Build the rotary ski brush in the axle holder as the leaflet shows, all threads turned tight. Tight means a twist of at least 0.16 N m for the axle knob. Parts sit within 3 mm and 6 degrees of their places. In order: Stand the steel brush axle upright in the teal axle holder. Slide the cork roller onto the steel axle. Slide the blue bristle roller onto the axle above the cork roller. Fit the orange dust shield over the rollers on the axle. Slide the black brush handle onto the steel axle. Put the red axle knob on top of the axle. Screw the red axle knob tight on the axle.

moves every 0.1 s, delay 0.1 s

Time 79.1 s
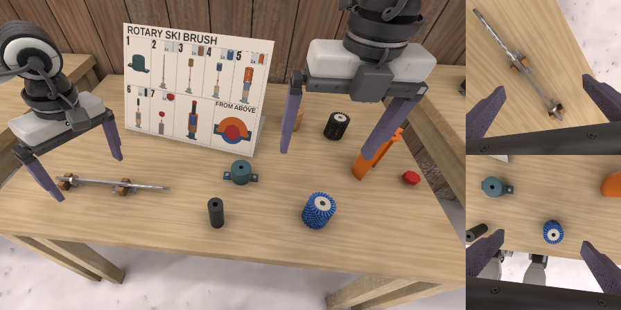C548 R539576314500600500599500488128e603512274 L421604322484599496452488413128e375535275

L494496508506486508500e506489507
L493496507506487508500e507489507
L493494507506489507500e506489505
L494494506506490506500e506491505
L494495505505491505500e505492504
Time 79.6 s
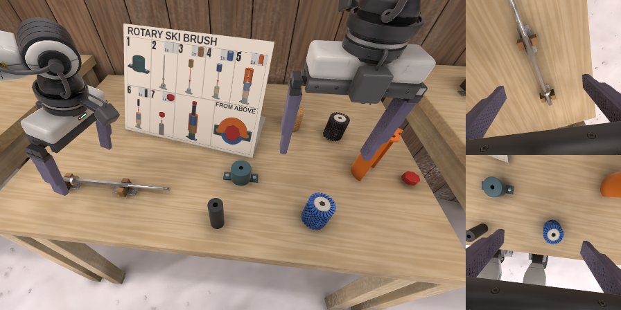C548 R539577314500600500599500488128e603512274 L417602326470595501477494403128e378529279

L495496504504493504500e504493503
L496497504504495504500e503494502
L497498503503496503500e503495502
L498498501
hold
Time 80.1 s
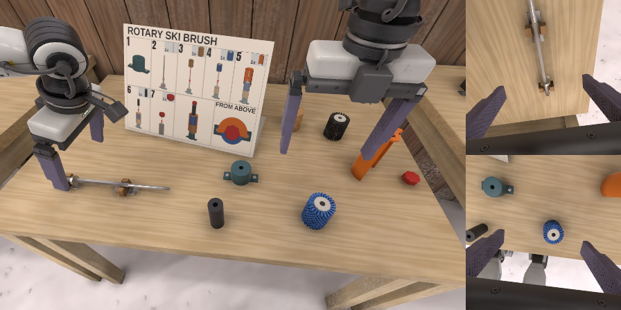C548 R539577314500600500599500488128e603512274 L415600328463593504488500401128e381525281

L500500500500500500500
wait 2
L500501500500500500473
L500507500
L501514500500500500460
L501524500500500500460
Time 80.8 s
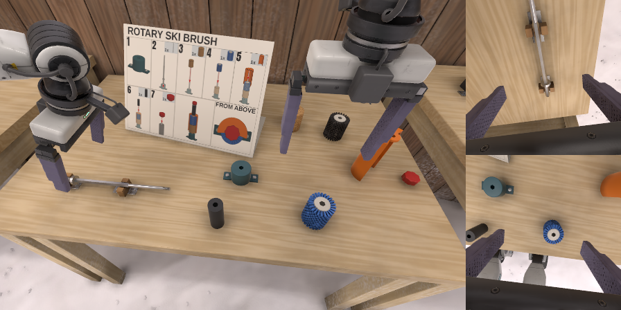C548 R539577314500600500599500488128e603512274 L415602328463593504489500401128e381526281

L501532500500500500460
L500528500500500500460
L499518500500500500465
L499508500
hold
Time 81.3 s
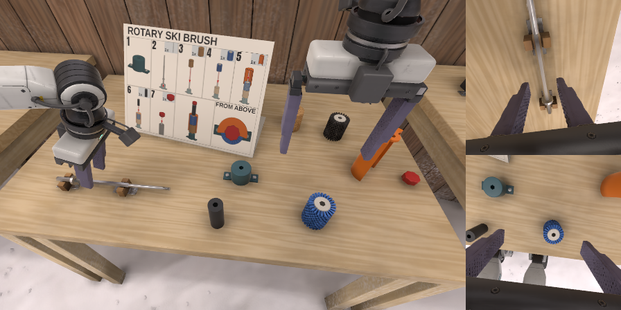C548 R539577314500600500599500488128e603512274 L415615328462593504489500401045e382531284

hold
L499504500
L498510500
L497515500
L496516500
L497514500e501501501
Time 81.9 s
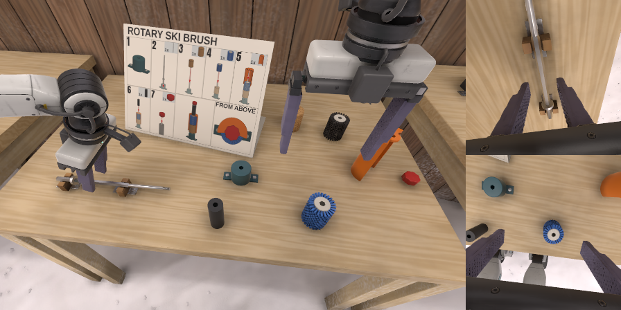C548 R539577314500600500599500488128e603512274 L414619328463593504489500401045e382533284

L498509500
hold
L500501500
L500501500500500500460
L500500500500500500460
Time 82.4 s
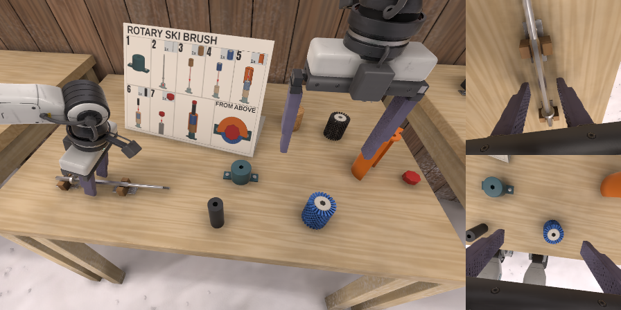C548 R539576314500600500599500488128e603512274 L413623328463593504489500401045e382533284

L500500500500500500460
hold
hold
L500500500500500500472
hold
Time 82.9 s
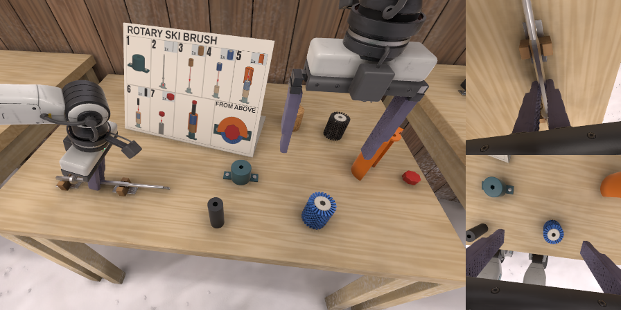C548 R539576314500600500599500488128e603512274 L413623328463593504489500401011e382533284

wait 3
L500492500
L501484500
L505477501500500498500
L511473501500500495500
L527474504499500488500
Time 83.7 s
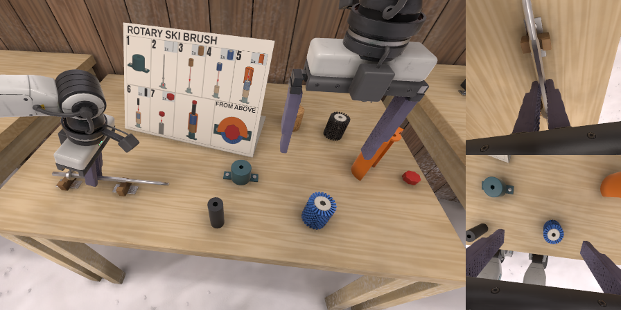C548 R539576314500600500599500488128e603512274 L414617328464593504489500401011e381531283

L542477506498501481500
L552480506497501477500
L556481506497500475500e503497503
L558480506497500474500
L557478506497500473500
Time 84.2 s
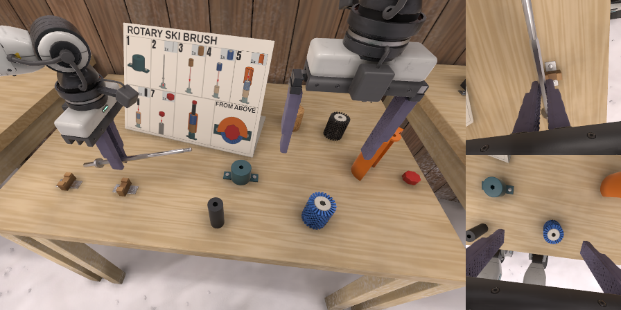C548 R539576314500600500599500488128e603512274 L437605331498600500488500401011e382529283

L557479505497500473500
L558481504497500472500
L558484503497500472500
L558486503497500472500
L558486503497499471500
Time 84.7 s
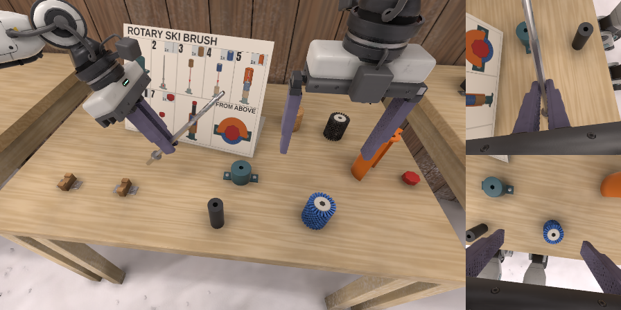C548 R539577314500600500599500488128e603512274 L469594333548588493487499401011e383534285

L557484503497499471500e506520507
L554481503497499472500
L551480503497499474500
L541487502498499479500
L529495501499500485500
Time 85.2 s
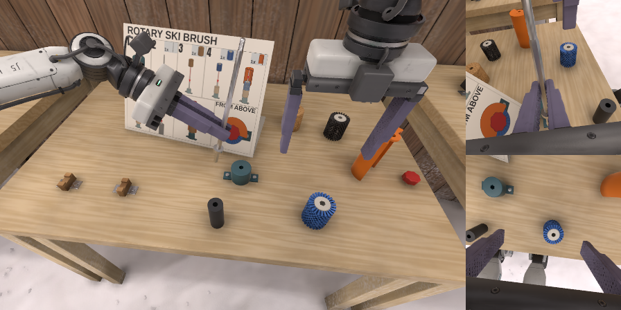C548 R539576314500600500599500488128e603512274 L500584335585551489488500401011e388546290

L516504501499500491500
L506510500
L501508499
hold
L500500499500500500500
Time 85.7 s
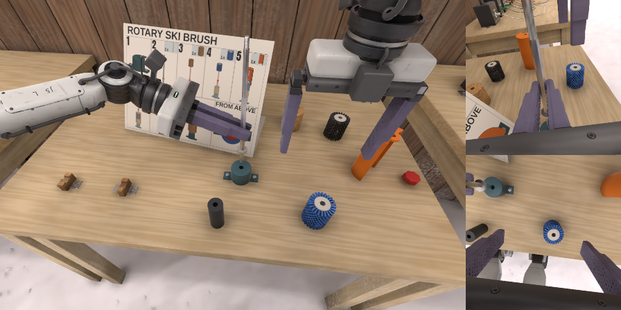C548 R539576314500600500599500488128e603512274 L508586335592537489488500401011e391553291

hold
L500501500
L500506500
L500510500
L500510501
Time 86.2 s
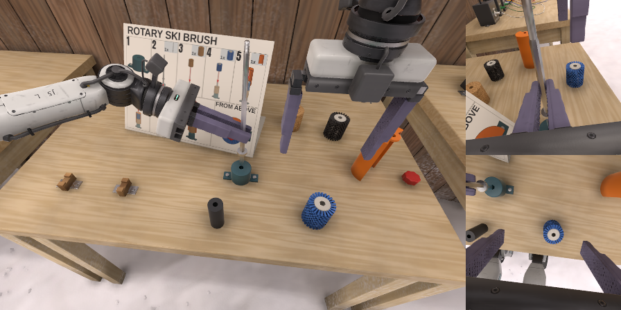C548 R539576314500600500599500488128e603512274 L508588335592538489488500401011e391554291

L500508501
L500507500
L500506499
L500504500
L500501500
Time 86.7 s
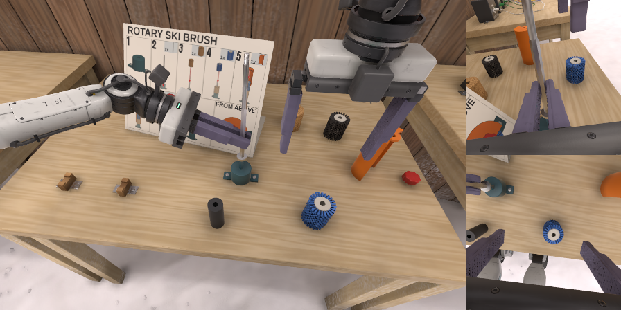C548 R539576314500600500599500488128e603512274 L508592335592538489488500401011e392556291

hold
hold
L499504500
L500509500
L500514500
L500516500
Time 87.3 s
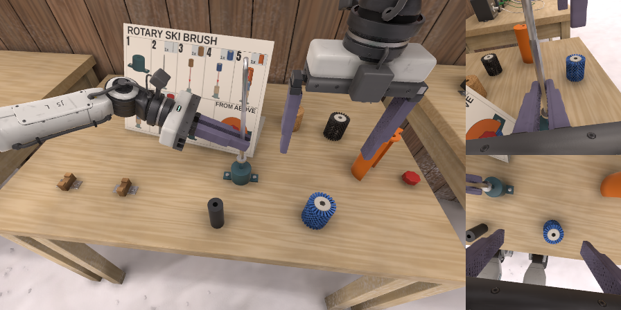C548 R539576314500600500599500488128e603512274 L508594335592538489488500401011e392558291

L500513500
L500508500
L500504500
hold
hold
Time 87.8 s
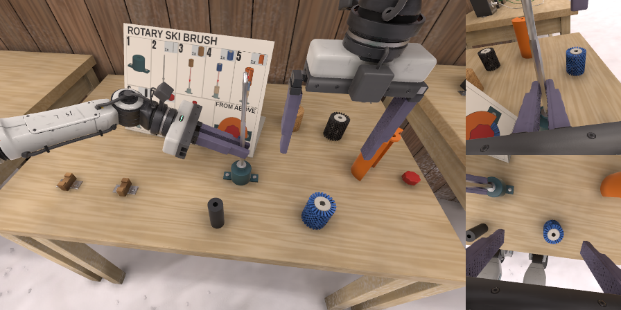C548 R539576314500600500599500488128e603512274 L508600335592537489488500401011e393560291

L500502500500500500534
hold
hold
hold
hold
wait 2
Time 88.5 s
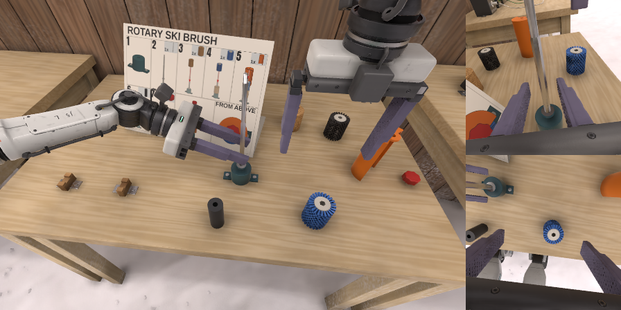C548 R539576314500600500599500488128e603512274 L508600335592537489488500401045e393561291

hold
hold
hold
hold
hold
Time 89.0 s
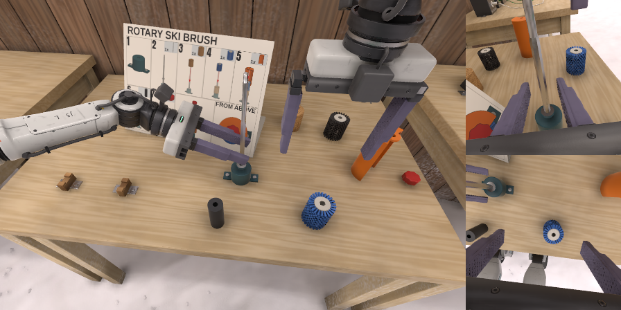C548 R539576314500600500599500488128e603512274 L508600335592537489488500401045e393561291

hold
hold
hold
hold
hold
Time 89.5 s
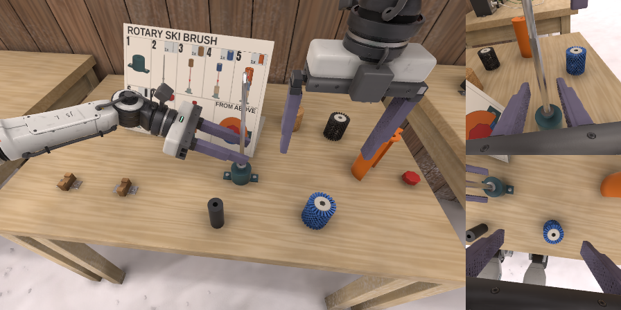C548 R539576314500600500599500488128e603512274 L508600335592537489488500401045e393561291

hold
R501503507502499500500 L495496500
R503507516505498500490 L489491501
R505513529510497499500 L478486500
R507517542514495499480 L468483497
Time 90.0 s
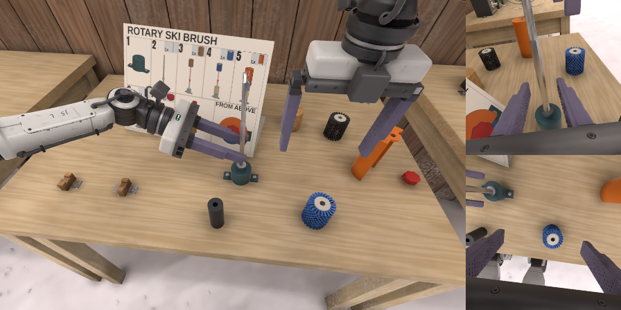C548 R539578317500600504599500490128e603513274 L506598335592537489488500401045e392560290

R508520550517494499500 L460484489
R509522555520493499485e504512502 L456487481
R508523556520493500500e505515502 L459488478
R508523556519493501492e506520502 L465488479
R509522557520493501500e505520502 L475492484
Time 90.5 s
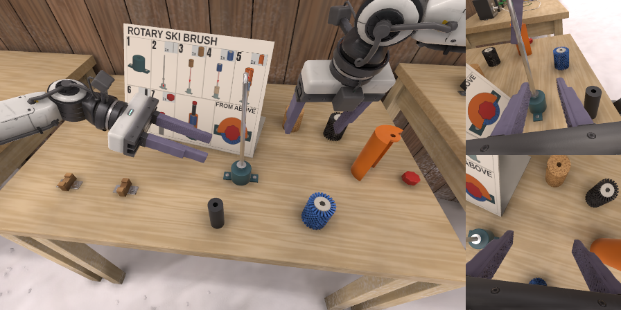C548 R544589344500594535600500502098e604520276 L484590329592538490489500401045e377554277

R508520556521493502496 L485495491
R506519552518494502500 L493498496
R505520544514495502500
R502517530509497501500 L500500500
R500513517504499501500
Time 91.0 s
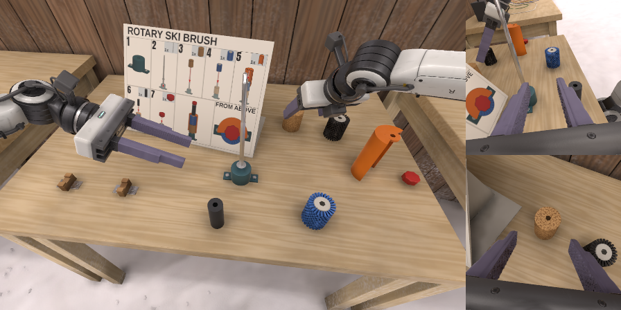C548 R548601373491578562599500514086e605532278 L476588324592538489488500401045e372551270

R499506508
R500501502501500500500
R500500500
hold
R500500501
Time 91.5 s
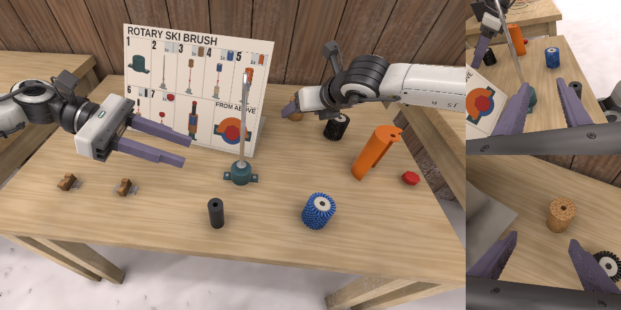C548 R548605377490576565599500515086e604535280 L476588324592537489488500401045e372551270

R502499504
R505498509
R509497517
R511496523
R511497523
